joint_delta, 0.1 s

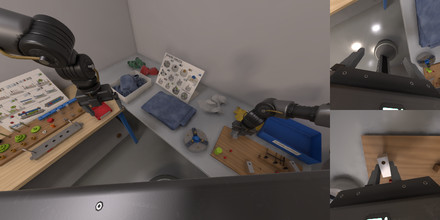R joints 74 64 -113 96 -53 -10 -34, 408 -492 70, 0 0 -100, -44 -90 0, 26. L joints 129 32 -127 128 -60 18 -167, 431 237 369, 0 0 -100, 22 -97 0, 110. Torso joints 924. Base. Camera 124 -5 761, 60 -3 -80, -6 -100 0

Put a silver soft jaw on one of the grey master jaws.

R518460506559462469540474 L500501500500500499500500 B500500500
